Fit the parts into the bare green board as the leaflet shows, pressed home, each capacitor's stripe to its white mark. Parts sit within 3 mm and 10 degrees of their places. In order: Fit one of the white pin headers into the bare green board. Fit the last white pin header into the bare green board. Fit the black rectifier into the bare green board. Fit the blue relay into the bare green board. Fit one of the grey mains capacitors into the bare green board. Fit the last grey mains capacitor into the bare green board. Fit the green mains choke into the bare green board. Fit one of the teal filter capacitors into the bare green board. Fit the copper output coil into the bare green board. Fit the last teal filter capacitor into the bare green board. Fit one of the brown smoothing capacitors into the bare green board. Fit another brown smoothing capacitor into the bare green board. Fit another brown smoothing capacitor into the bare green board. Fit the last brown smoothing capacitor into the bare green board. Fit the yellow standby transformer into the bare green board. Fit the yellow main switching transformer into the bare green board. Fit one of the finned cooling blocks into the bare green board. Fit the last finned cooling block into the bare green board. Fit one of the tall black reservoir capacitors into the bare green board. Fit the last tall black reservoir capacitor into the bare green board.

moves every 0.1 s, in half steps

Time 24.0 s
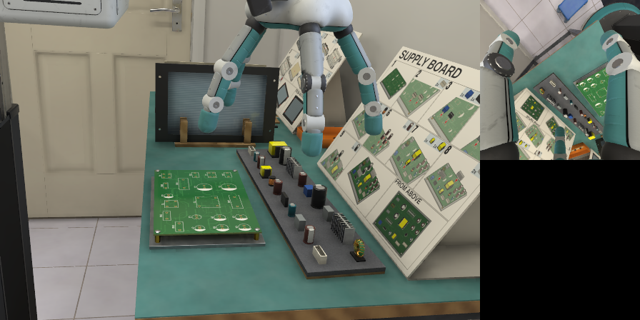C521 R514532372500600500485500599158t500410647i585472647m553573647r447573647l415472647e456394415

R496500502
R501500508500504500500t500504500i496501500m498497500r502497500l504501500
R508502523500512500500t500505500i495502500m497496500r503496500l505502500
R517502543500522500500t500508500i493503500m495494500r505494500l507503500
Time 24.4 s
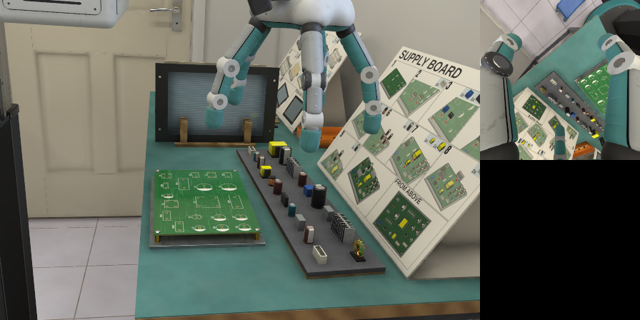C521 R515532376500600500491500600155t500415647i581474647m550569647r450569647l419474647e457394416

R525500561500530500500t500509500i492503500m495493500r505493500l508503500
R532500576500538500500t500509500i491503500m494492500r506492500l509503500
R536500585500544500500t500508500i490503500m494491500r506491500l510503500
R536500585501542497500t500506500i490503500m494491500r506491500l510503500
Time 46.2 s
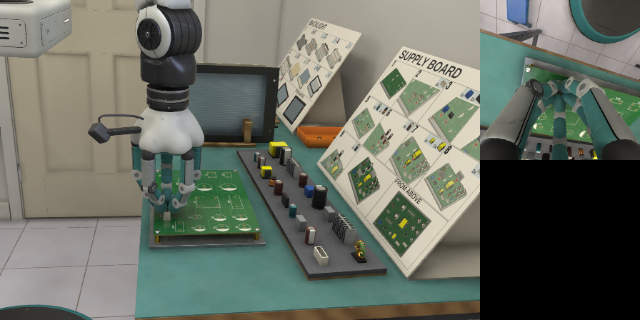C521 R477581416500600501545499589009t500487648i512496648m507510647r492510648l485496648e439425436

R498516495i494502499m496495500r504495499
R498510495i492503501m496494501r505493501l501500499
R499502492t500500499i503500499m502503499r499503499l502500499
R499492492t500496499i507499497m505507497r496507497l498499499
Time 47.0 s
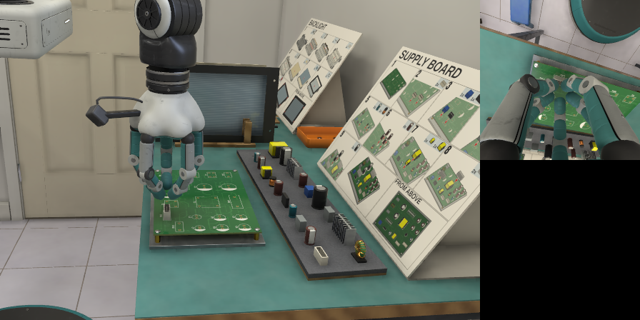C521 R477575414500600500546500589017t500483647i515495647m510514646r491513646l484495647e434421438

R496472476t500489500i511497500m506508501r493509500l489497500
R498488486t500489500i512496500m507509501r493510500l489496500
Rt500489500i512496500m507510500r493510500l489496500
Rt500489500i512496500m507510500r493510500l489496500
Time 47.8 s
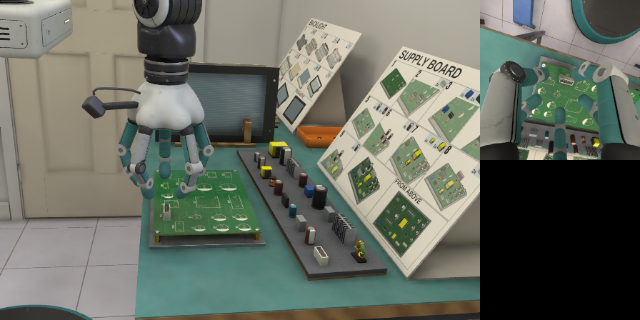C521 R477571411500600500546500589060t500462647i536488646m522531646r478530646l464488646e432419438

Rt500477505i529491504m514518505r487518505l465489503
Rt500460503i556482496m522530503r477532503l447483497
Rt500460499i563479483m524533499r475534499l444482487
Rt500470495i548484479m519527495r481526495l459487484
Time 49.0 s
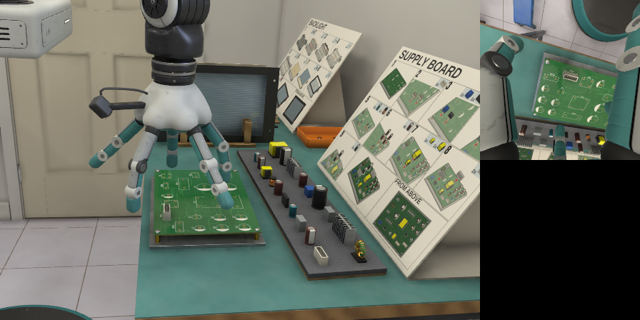C521 R480571410500600500549500587148t500418647i613463629m548567647r452566647l387464629e433420438

R532500488500514500500t500509500m494492500r506491500
R532500488500514500500t500507500m494492500r506491500
R532500488499514498500t500506500m494491500r506491500
R532502488499516498500t500505500m493491500r507491500
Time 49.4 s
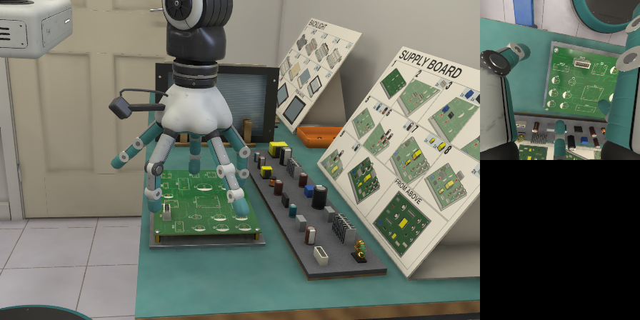C521 R487571407500600500558500581125t500427647i613463629m541556647r459556647l387464629e436422437

R533500490500516500500t500506500m493491500r507491500
R533500490500516500500t500507500m493491500r507491500
R532500488500518500500t500508500m493491500r507490500
R532500488499518498500t500508500m493490500r507490500
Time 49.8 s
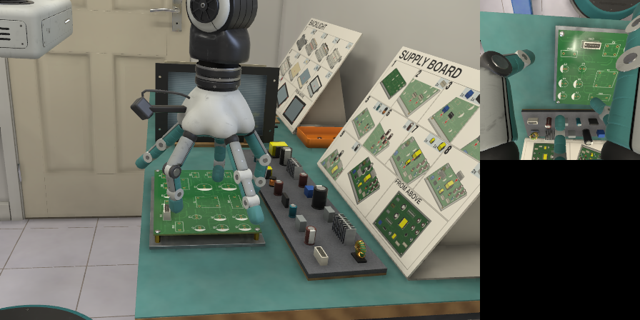C521 R495570405499600500568501573101t500436647i613463629m533546647r468545647l387464629e439425436

R532500488501518497500t500508500m493490500r507490500
R532500488502518499500t500508500m493490500r507490500
R532500488500520500500t500508500m493490500r507490500
R531502491500520500500t500509500m493490500r507490500
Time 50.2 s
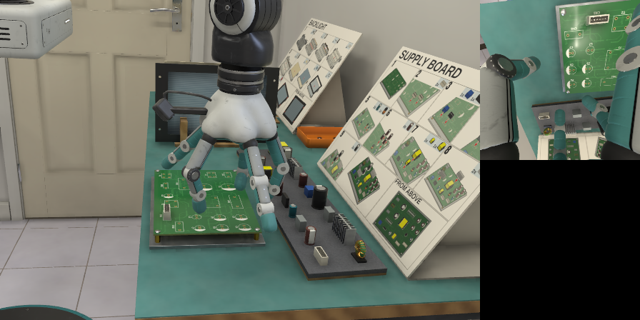C521 R502570402500600500578500563076t500446647i613463629m525534647r476533647l387464629e442428435

R531500491500518500500t500510500m493490500r507491500
R532500488499518498500t500511500m493490500r507491500
R532500488499518498500t500511500m493490500r507490500
R532500488500518500500t500511500m493490500r507490500
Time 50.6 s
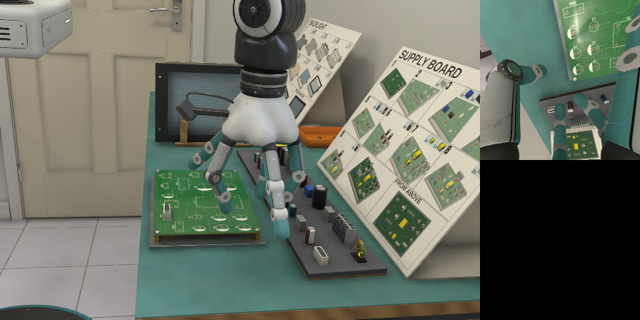C521 R510570400500600500586500551049t500459647i613463629m517523647r484522647l387464629e446432434

R532500488500518500500t500511500m493490500r507490500
R532500488500518500500t500511499m496495499r503495499
R531500491499518498500t500512499m497495499r503496499
R531498491499518498500t500512500
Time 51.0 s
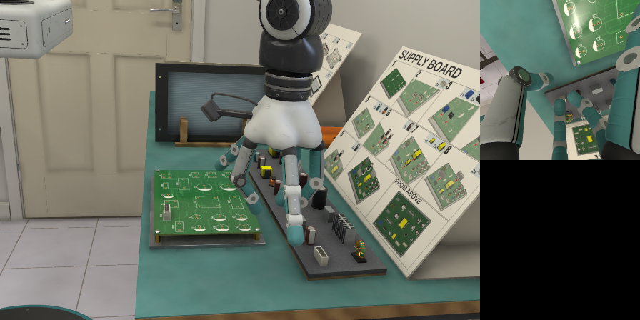C521 R517570397500600500592500539027t500473646i613463629m511515647r489515646l387464629e449436433

R533500490500516500500t500509500m500499500r501500500
R532500488500516500500t500504498i499501501m496495498r503496498l501500500
R532502488500516500500t500501500i500501500m499500500r500500501l500499500
R531502491499514498500t500501500i500500499r499500500
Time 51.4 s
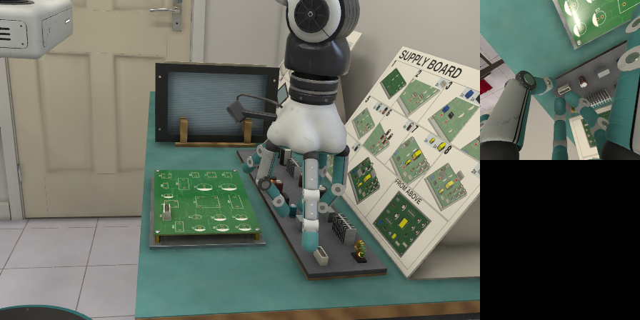C521 R525570395500600500596500528019t500479646i612464630m509513646r490514646l388463630e452441432

R531506491499512498500t500508497i498500501m497496497r503496497l502500501
R528510489500510500500t500500501i501499499m501501500r500501500l500501500
R525518491500510500500t500499500m501500500r500501500l499500499
R515526495t500505497i499501502m497496498r503496498l501501501
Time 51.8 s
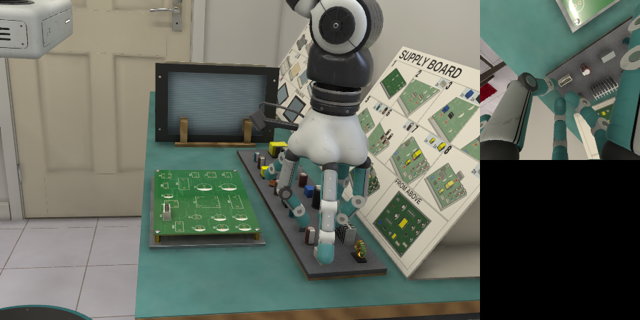C521 R531572393499600500598501521017t500482646i613463629m509513645r491513645l388464630e456447431

R505532498t500515491i494502505m492490493r507489493l505502505
R500534500t500517490m490487491r509487491l506502505
R496534502t500510494i494502505m493491494r507491494l506502505
R496522502t500488507i505498496m504508505r497508505l496498496
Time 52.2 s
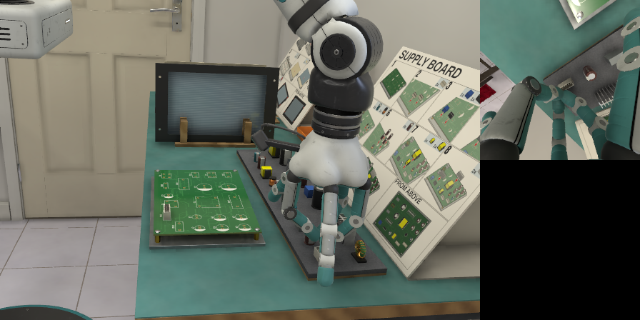C521 R532580392500600500598500520000t500494639i606465635m506505642r494505642l394466635e458452430

Rm505509505r496509505
Rt500490506
hold
Rm501502501r499502501
Rt500500501
R496498502
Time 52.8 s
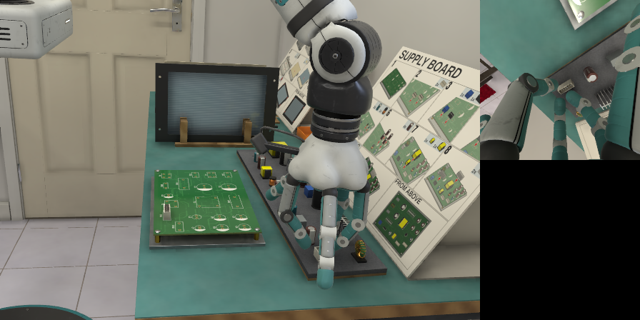C521 R532581392500600500598500520019t500482646i612463630m510514646r490514646l388463629e458453430

hold
hold
hold
R506508508
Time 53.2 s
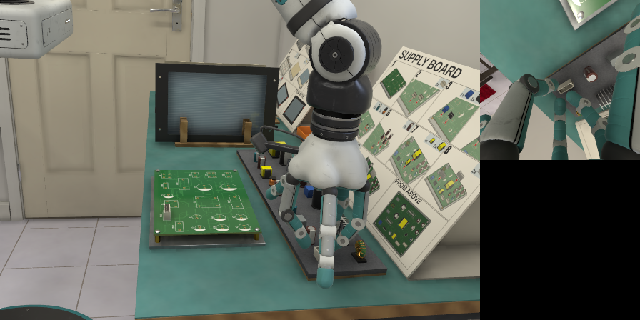C521 R532580392500600500598500520019t500482647i612463630m510514646r490514646l388463629e458453430

R513518514
R510524513
R502524505
R499516503
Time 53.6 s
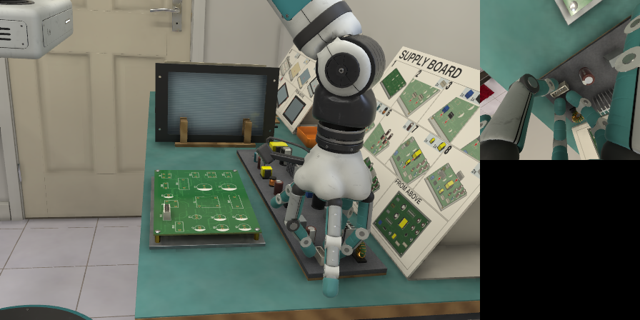C521 R534585394500600500598500520019t500482647i612463630m510514646r490514646l388463629e461457430

R496510502
R496506502
hold
hold
Rt500502500m499499500r501499500
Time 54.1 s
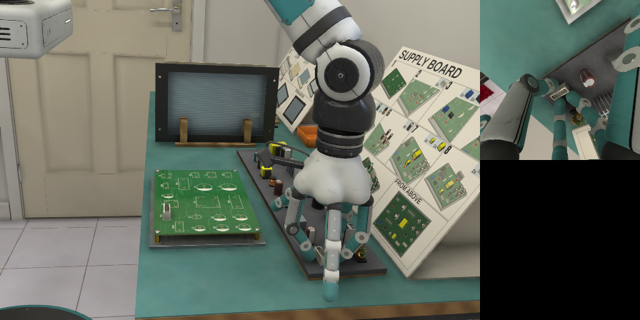C521 R534586394500600500598500520019t500482647i612463630m510514646r490514646l388463629e461458430

Rt500506500m497496500r503496500
hold
Rt500506500m497496500r503496500
Rt500502500m496496500r503496500
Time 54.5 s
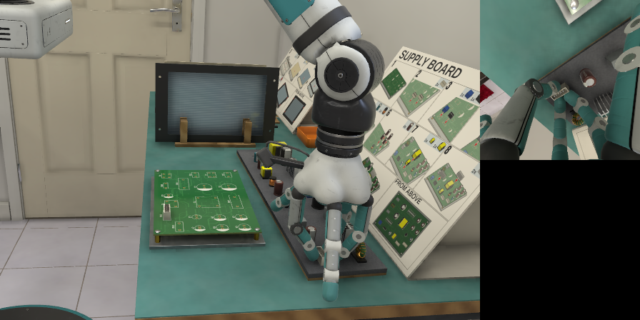C521 R534586394500600500598500520011t500488648i612463630m508511647r492511647l388463629e461458430

Rt500505497m497497498r503496498
Rt500513491i498501502m493491493r507491493l504502504
Rt500521486i495502505m490486488r510486488l506502505
R496498502t500521485i492503507m490485487r510485487l506502505
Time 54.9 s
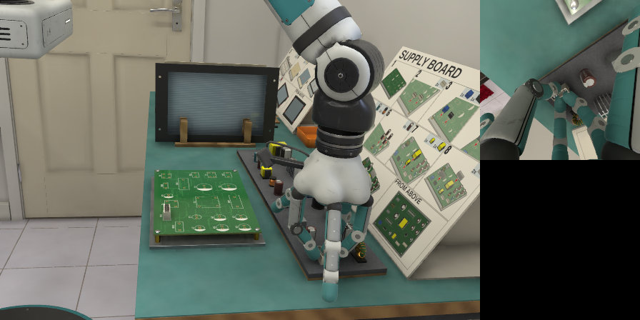C521 R534586394500600500598500520007t500489646i609464633m506510646r494510646l392465633e461458430

R493486503t500521486i493503506m490485488r510485488l506502505
R485476505i494502505m491485489l506502505
R463476510500502500500i495502504r509485489l506502505
R437482515i496501503l506502504
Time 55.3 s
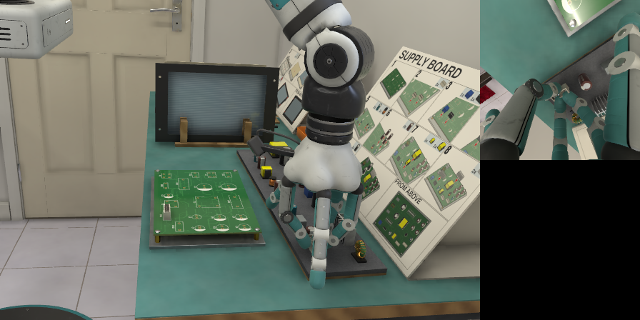C521 R531583395500600500598500520006t500489646i603467638m506509646r494510646l397467638e459452431

R415490521500502500500l506502504
R403494524500502500500
R398496526501504502500l505502503
R398494526
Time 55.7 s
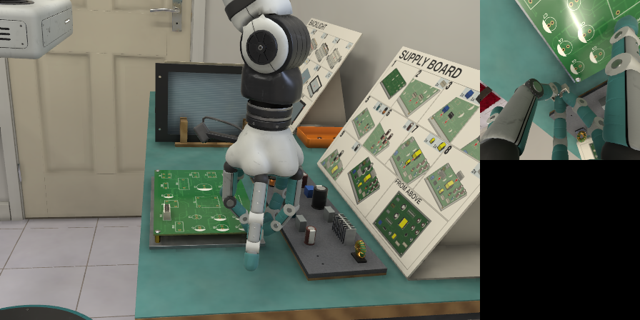C521 R509581401500600500598500518006t500489646i600467640m506509646r494510646l404469642e451439432

R398494526501502502500
R401496525500502500500l503501501
R411498522502504499500
R425498518m492484489l503501501
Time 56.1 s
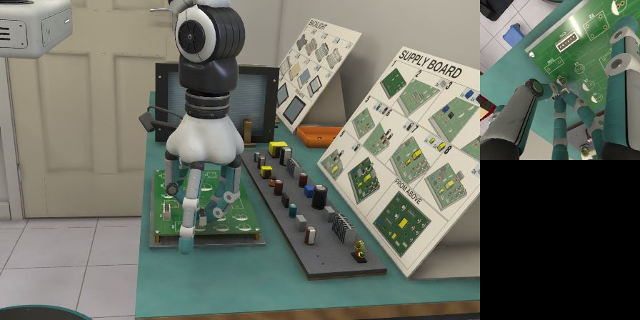C521 R489580406500600501599500515006t500489646i600467640m506509646r494510646l408470644e443430433

R445504514501500502500l503501502
R463508510
R482508504
R492504501
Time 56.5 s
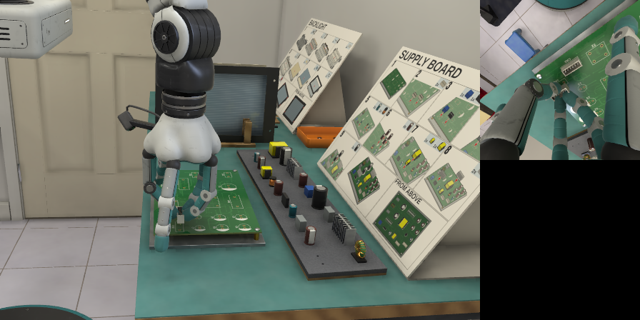C521 R483581407499600501599501516006t500489646i600467640m507509646r494510646l410471645e440428433

hold
hold
R497504499r508484489l499500499
R497508499
R497510499
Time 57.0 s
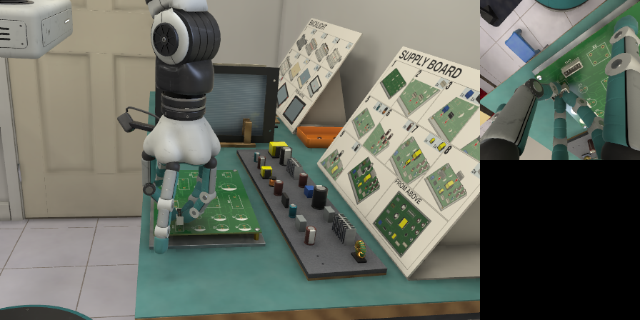C521 R483581407499600501599501516006t500489646i600467640m507509646r494509646l410471645e440428433

R500510500m492484489l501500500
R498510501
R498508501
R496508500
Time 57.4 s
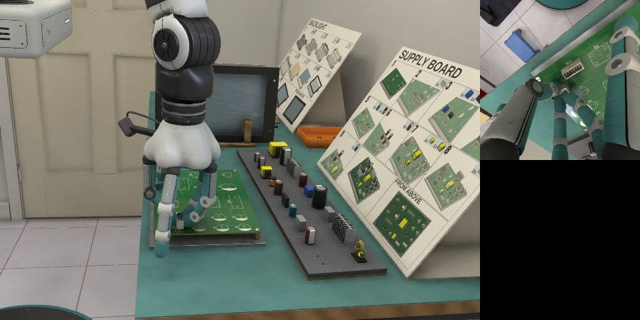C521 R483583407499600501599501516006t500489646i600467640m507509646r494509646l411471645e441429432

hold
hold
R498510501
R498518501
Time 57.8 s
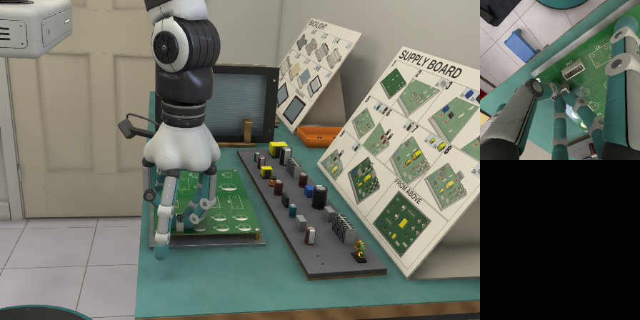C521 R483584407499600501599501516006t500489646i600467640m507509645r494509645l411471645e442430432

R498518501
R498520501m490486489r510486489
R498516501
R498510501
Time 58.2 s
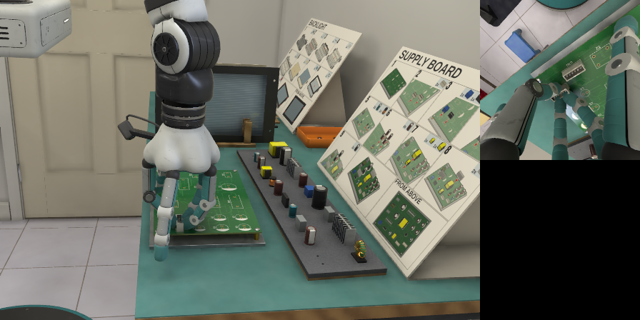C521 R483584407499600500599501516006t500490646i600467640m506509645r494509645l411471645e442430432

R498504501
R498500501
R498498501
hold
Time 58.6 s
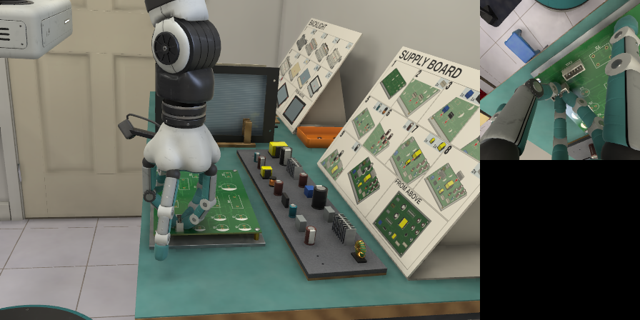C521 R483584407499600501599501516006t500489646i600467640m506509645r494509645l411471645e442430432

hold
R498500501t500511494m495492495r505492495
Rt500499500m500499500r500499500
Rm500501500r500501500
Rm500501499
Rt500500499m500501499r500501499
Rt500500499m501501499r499501499
Rt500498500m501501500
Rt500499499
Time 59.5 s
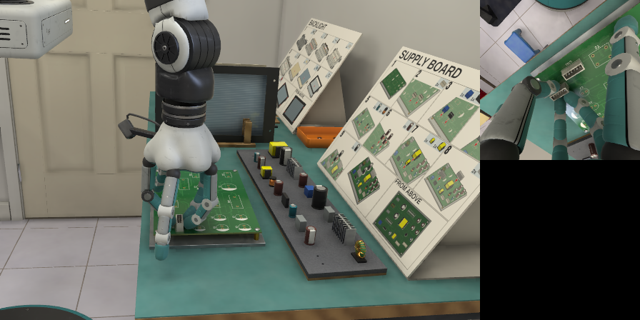C521 R483584407499600501599501516012t500486646i600467640m508512645r492512645l411471645e442430432

R501492502t500501499m499499500r501499500
R504476505t500501500i504499497m500499501r500499501l492497496
R523470516t500500501i506498495m500500501r500500501l489496494
R549476535l489496494
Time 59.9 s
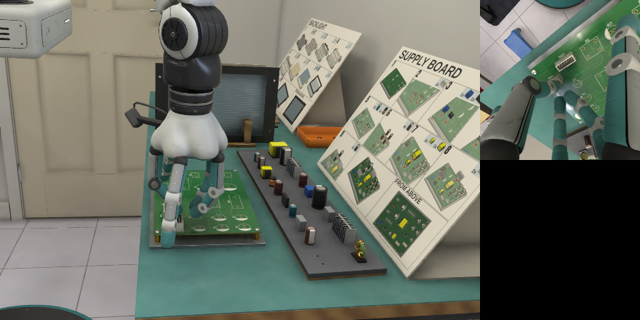C521 R487579410499600501599501516012t500486647i602467638m508511646r492511646l404468641e441427434

R573488550500498500500i508498494l488496492
R585496558500496500500i507498494m501501500r499501500l489497492
R591500560499496498500i506498495l490497492
R591500562499496498500l493498494
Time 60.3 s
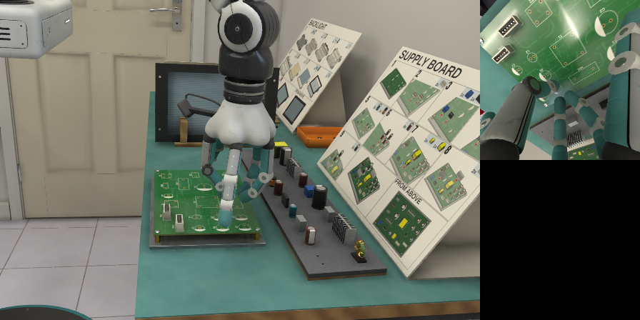C521 R506578422499600500598501518013t500485647i606466635m509512646r491512646l391465633e448430442

R586502560r500500501l495498496
R578502552501496497500i504499497
R562504540i504499497
R541508528i504499497
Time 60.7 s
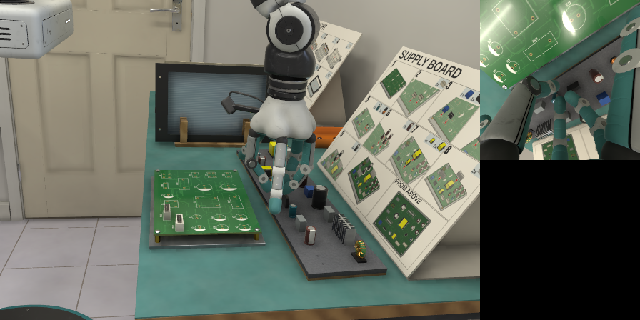C521 R520578431500600500598500520014t500485647i609465633m509512646r491512647l387463629e455436449

R523510516i504498496
R507506506
hold
Ri501500499
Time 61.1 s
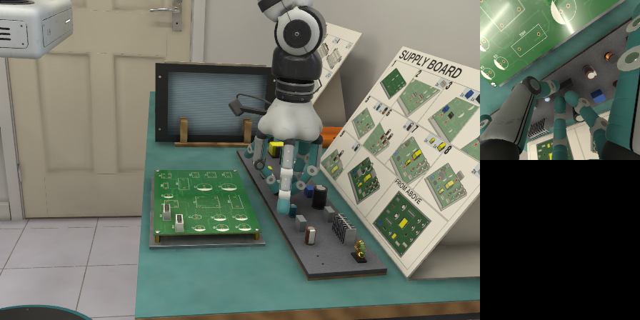C521 R524580434500600500598500520014t500485647i613463629m509512646r491512647l388463629e457438450

hold
hold
hold
R497502499
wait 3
R504508509
R510518517
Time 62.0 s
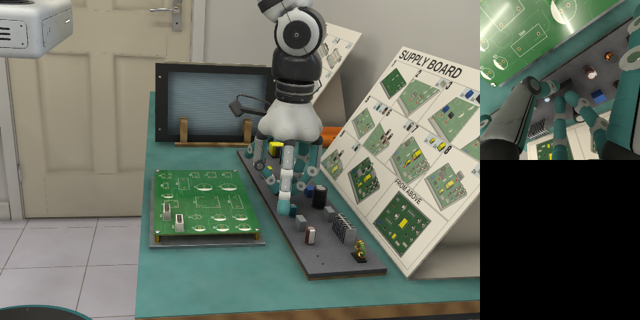C521 R524580434500600500598500520014t500485647i613464629m509512646r491512647l388463629e457438450

R508524514
R502524505
R497520499
R497512499
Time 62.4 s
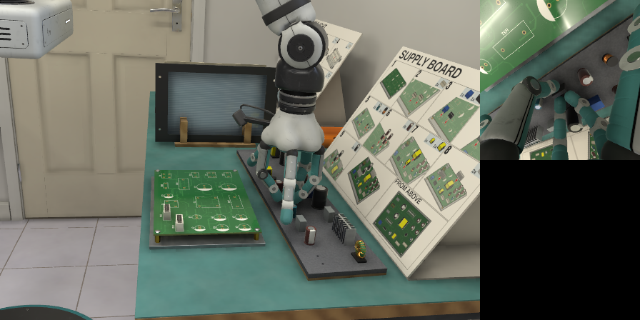C521 R525585436500600500598500520014t500485647i613464629m509512646r491512647l388463629e460442450

R497504499
hold
Rt500502500m499499501r501498500
Rt500506500m497496501r503495500
Rm497496500
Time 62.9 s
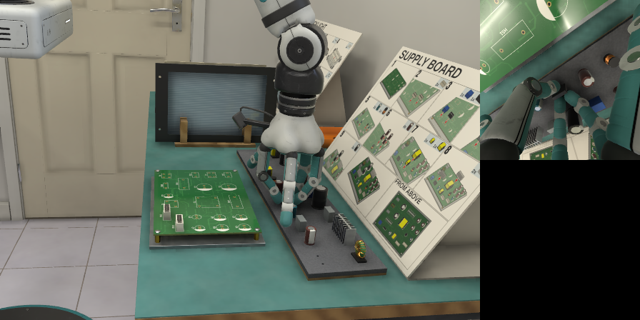C521 R525586436500600500598500520012t500486647i613464629m509512647r492511647l388463629e460442450

Rt500506499m496495499r504495499
Rt500501499m495494500r502498499
Rt500506497i499500501m496495497r504495497
Rt500514492i495501504m492489492r508489492l503501502
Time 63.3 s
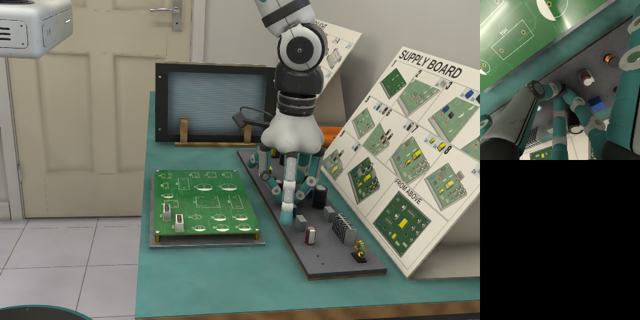C521 R525585436500600500598500520006t500489647i613464629m507509649r493508648l388463629e460442450

Rt500521486i494502505m489485486r513484487l506502505
Rt500522485i494502505m488484486r513483486l506502505
R496486500i494502505m488484486r513483486l506502505
R489472500i494502505m488484487l506502505
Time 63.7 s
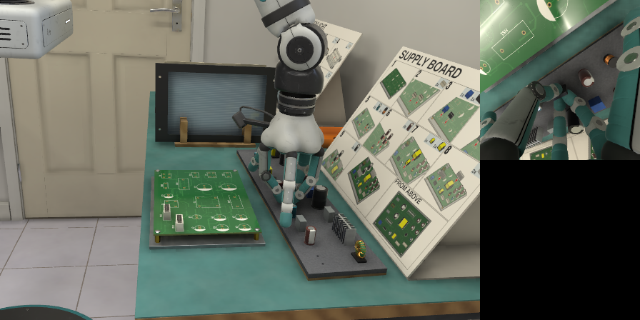C521 R525585436500600500598500520003t500492646i607465634m506508647r494508647l393465634e460441450

R467466504i494502504l506502505
R440470507i494502504l506502504
R415482510500502500500i494502504l506502504
R400494512501504502500i493502504
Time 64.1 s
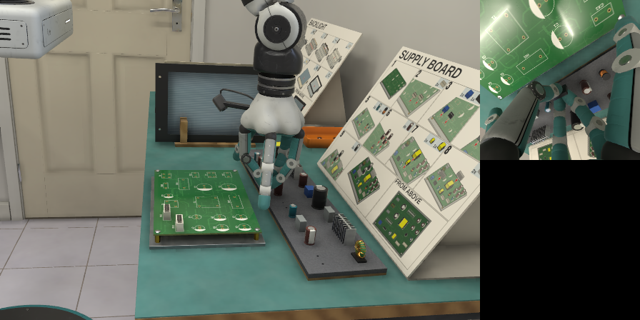C521 R514579437501600500598500520003t500492646i599468640m506508647r494507647l401468640e453432451

R394500513i493502504l504502503
R394500513501502502500
R392500514501504502500i495502502
R395500515l500500499
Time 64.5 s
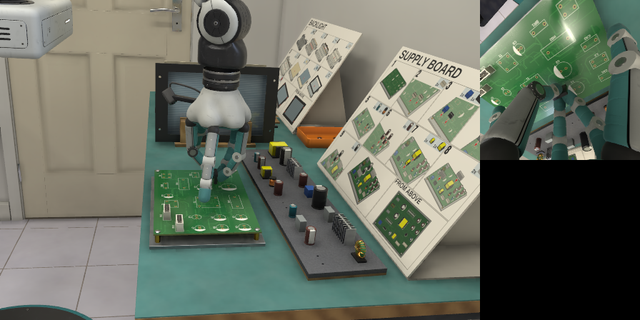C521 R492578440500600500599500517003t500492646i592470644m506508647r494507647l405469643e444424452

R406502511
R421504509500502500500
R443510506m489485488r513482486l504501502
R462514504501502502500l506502503
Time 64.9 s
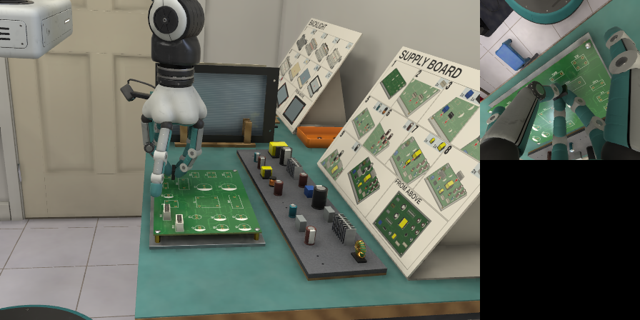C521 R475579442500600500599500516003t500492646i589471645m506508647r494507647l405469642e439420452

R481512502
hold
hold
R497500499
R497500499500498500500
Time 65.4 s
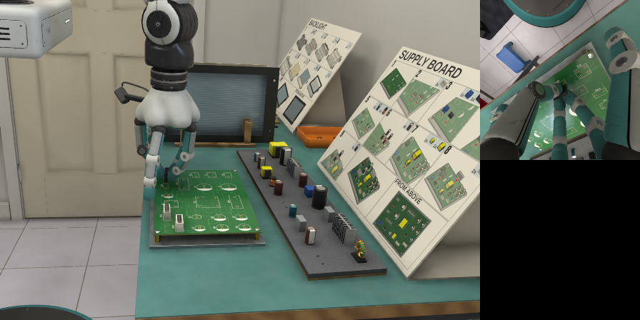C521 R473580443499600500599501515003t500492646i589471645m506508647r494507647l410471645e440420451

R497504499498494496500
R497506499498490495500
R497508499498492496500
R497510497
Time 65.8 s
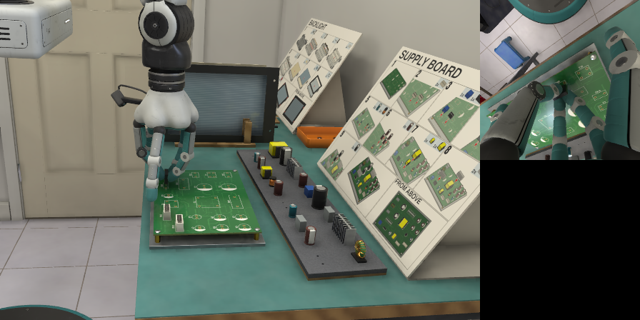C521 R473581443501600499598499520002t500492646i589471645m506508647r494507647l410471645e440421452

R497510497
R499510498
hold
Rm489486489r513482485
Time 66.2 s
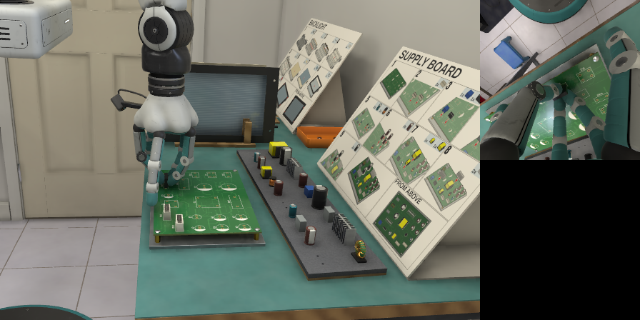C521 R473583443501600499598499521002t500492646i589471645m506508647r494507647l410471645e442422451

hold
hold
R497510499
R497518499
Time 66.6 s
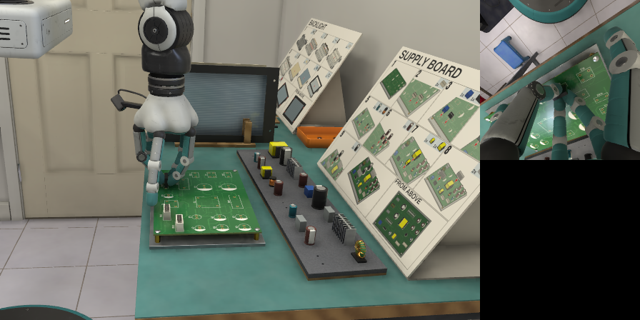C521 R473583443501600499598499521002t500492646i589471645m506508647r494507647l410471645e442422451

R497520499
R497520499m488484487r512484487
R497516499
R497510499
